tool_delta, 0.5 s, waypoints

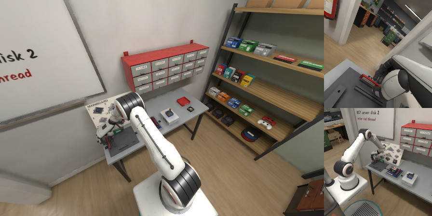R -457 839 461, -10 99 -4, -84 -11 -53, 17, tips 22 47 177, 33 86 178, 9 85 178, -14 57 94, -30 55 84. Base. Camera 880, 0 70 72, 100 0 0

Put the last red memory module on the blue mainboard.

R500500500500500500483t500509500i500490500m500491500r500500499l500500500 B500500500
